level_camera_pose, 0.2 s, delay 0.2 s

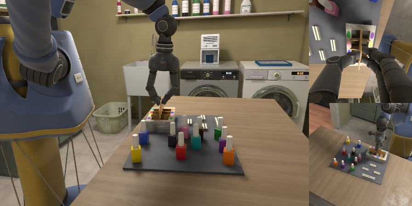R 19 239 841, -8 100 3, -99 -9 13, 0, tips 0 -10 176, 15 10 178, -15 10 178. Base. Camera 348, -1 29 96, 100 3 0
R505560460492600503401491513000t500500500i500500500m500500500 B500500500

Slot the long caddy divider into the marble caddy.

R505560461491600500401491513000t500521490i500485493m500484493
